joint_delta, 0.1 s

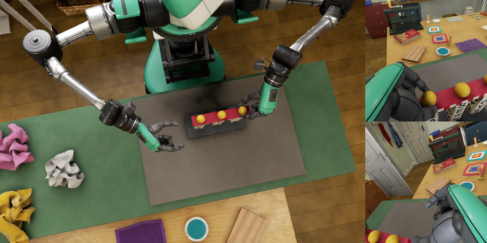R joints 126 78 -100 120 -62 29 -128, 531 -119 1038, -3 89 -45, 100 4 1, 38, tips 15 10 125, 15 83 126, 7 43 74, -10 40 66, -21 39 60. L joints 123 73 -85 130 -94 58 -105, 489 116 1012, 3 -55 -84, -100 -1 -3, 11, tips 15 -27 124, 16 -62 125, 7 -45 62, -10 -43 56, -22 -42 51. Torso joints 140. Base. Camera 602 -119 1865, -13 3 -99, 19 98 0

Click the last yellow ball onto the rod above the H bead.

Rt500500500i500500500m500500500r500500500l500500500 L498503499503497498501489t501489497i502511497m500501501r500500500l501501501 B500500500
